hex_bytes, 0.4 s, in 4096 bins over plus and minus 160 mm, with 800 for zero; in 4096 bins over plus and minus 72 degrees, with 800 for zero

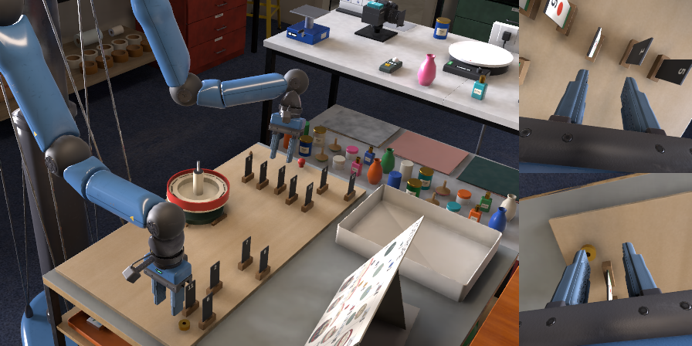R -142 984 995, 0 100 0, -80 0 60, 40. L 120 964 1597, -13 94 -32, -93 0 37, 41. Base. Camera 1066, 3 54 84, 100 -6 0

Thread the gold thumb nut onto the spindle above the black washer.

7CF79D83B80080080092280080080080080080090F7FB800800
